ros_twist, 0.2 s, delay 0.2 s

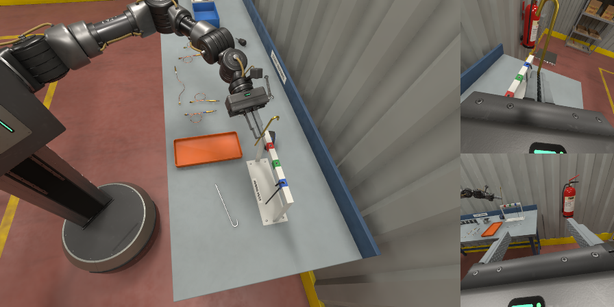R 431 -385 348, 68 73 -9, 74 -67 8, 110. L 673 451 291, 78 -51 -37, -55 -83 0, 3. Camera 797 94 766, -27 46 -85, 83 56 4

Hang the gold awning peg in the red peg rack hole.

right_twist: {linear: {x: 0.000, y: 0.000, z: 0.000}, angular: {x: 0.00, y: 0.00, z: 0.00}}
right_gripper: {position: 0.110}
left_twist: {linear: {x: 0.025, y: 0.063, z: -0.022}, angular: {x: -0.13, y: -0.26, z: -0.02}}
left_gripper: {position: 0.000}
